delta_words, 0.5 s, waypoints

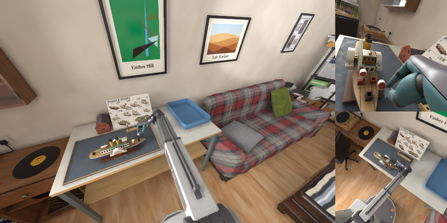R -232 689 653, -28 91 -30, -95 -23 21, 0, tips 15 42 122, 16 61 122, 7 33 71, -8 29 64, -18 31 57. Base. Camera 812, 0 58 81, 100 0 0

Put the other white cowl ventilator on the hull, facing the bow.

R left 9 down 13 near 6 tipnear 22 cw 3 tipleft 3 open 1t501515494i502486497m500500499r500500499l501500501 B500500500
